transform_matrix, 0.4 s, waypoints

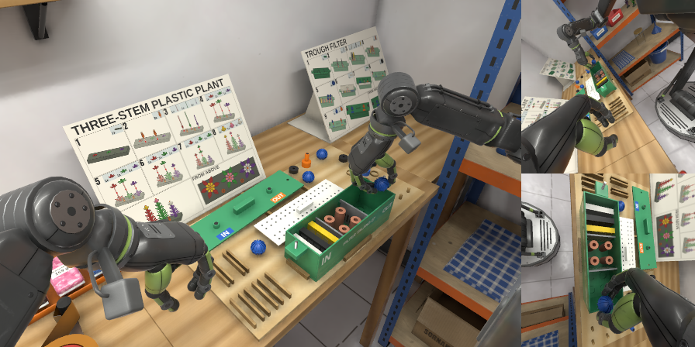R 395 -322 119, -26 -49 -83, 60 60 -53, 28, tips 15 23 124, 24 65 125, 6 66 125, -10 42 57, -22 42 51. L 388 183 201, -1 0 -100, -1 100 0, 20, tips 15 -30 124, 24 -64 126, 6 -65 126, -10 -40 66, -21 -39 60. Base. Camera 110 300 614, 59 -54 -60, -67 -74 0
right matrix: -0.758 0.600 -0.255 0.395 0.636 0.595 -0.490 -0.322 -0.142 -0.534 -0.833 0.119; gripper: 0.028; thumb: 0.015 0.023 0.124; index: 0.024 0.065 0.125; middle: 0.006 0.066 0.125; ring: -0.010 0.042 0.057; little: -0.022 0.042 0.051
left matrix: -1.000 -0.007 -0.007 0.388 -0.007 1.000 -0.002 0.183 0.007 -0.002 -1.000 0.201; gripper: 0.020; thumb: 0.015 -0.030 0.124; index: 0.024 -0.064 0.126; middle: 0.006 -0.065 0.126; ring: -0.010 -0.040 0.066; little: -0.021 -0.039 0.060
base: 0.000 0.000 0.000

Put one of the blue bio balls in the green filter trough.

right matrix: -0.777 0.570 -0.265 0.396 0.622 0.634 -0.460 -0.319 -0.094 -0.523 -0.847 0.106; gripper: 0.013; thumb: 0.015 0.031 0.123; index: 0.023 0.062 0.124; middle: 0.006 0.062 0.123; little: -0.022 0.042 0.052
left matrix: -1.000 -0.007 -0.007 0.388 -0.007 1.000 -0.003 0.183 0.007 -0.003 -1.000 0.201; thumb: 0.015 -0.029 0.124; index: 0.024 -0.063 0.126
